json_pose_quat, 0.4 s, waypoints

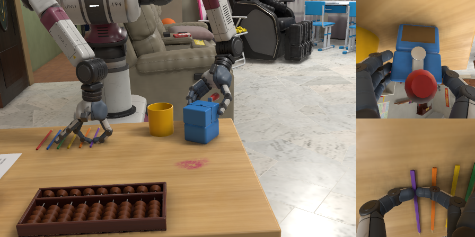R 593 11 1, 0 -12 -99, 0 -99 12, 1, tips 0 -11 128, 23 103 129, 0 8 131, -23 103 129. L 569 376 91, 59 -40 -70, 56 83 0, 81, tips 0 51 145, 23 -47 147, 0 -47 147, -23 -47 147. Camera 1720 281 479, -94 0 -34, 2 100 -4
{"right": {"position": [0.593, 0.011, 0.001], "rotation": [0.058, 0.998, -0.001, 0.000], "gripper": 0.001, "thumb": [0.000, -0.011, 0.128], "index": [0.023, 0.103, 0.129], "middle": [0.000, 0.008, 0.131], "ring": [-0.023, 0.103, 0.129]}, "left": {"position": [0.569, 0.376, 0.091], "rotation": [0.372, 0.269, 0.881, -0.114], "gripper": 0.081, "thumb": [0.000, 0.051, 0.145], "index": [0.023, -0.047, 0.147], "middle": [0.000, -0.047, 0.147], "ring": [-0.023, -0.047, 0.147]}}

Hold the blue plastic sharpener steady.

{"right": {"position": [0.593, 0.010, -0.002], "rotation": [0.060, 0.998, -0.002, 0.000], "gripper": 0.000, "thumb": [0.000, -0.009, 0.127], "index": [0.023, 0.095, 0.136], "middle": [0.000, 0.003, 0.127], "ring": [-0.023, 0.094, 0.136]}, "left": {"rotation": [0.371, 0.276, 0.879, -0.113], "gripper": 0.063, "thumb": [0.000, 0.050, 0.145], "index": [0.023, -0.043, 0.146], "middle": [0.000, -0.045, 0.147], "ring": [-0.023, -0.045, 0.147]}}
